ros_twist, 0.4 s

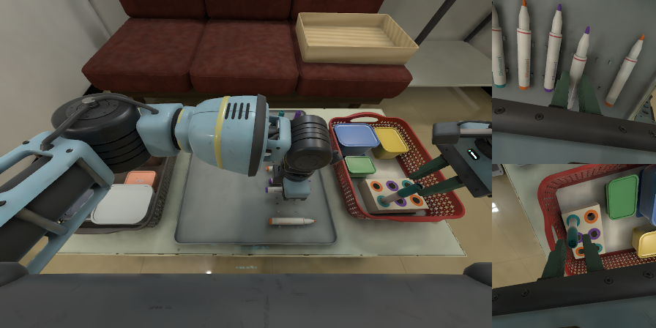R 443 -360 158, -1 0 -100, 100 1 -1, 26. L 476 -110 41, 1 -4 -100, -100 0 -1, 15. Base. Head 0 60. Camera 310 0 468, 50 0 -87, 0 -100 0

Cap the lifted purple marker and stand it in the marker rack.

right_twist: {linear: {x: 0.168, y: 0.106, z: 0.036}, angular: {x: 0.00, y: 0.00, z: 0.00}}
right_gripper: {position: 0.036}
left_twist: {linear: {x: 0.007, y: 0.207, z: 0.137}, angular: {x: -0.74, y: 0.00, z: 0.01}}
left_gripper: {position: 0.000}
cmd_vel: {linear: {x: 0.000, y: 0.000}, angular: {z: 0.000}}
head: {pan: 0.00, tilt: 0.00}
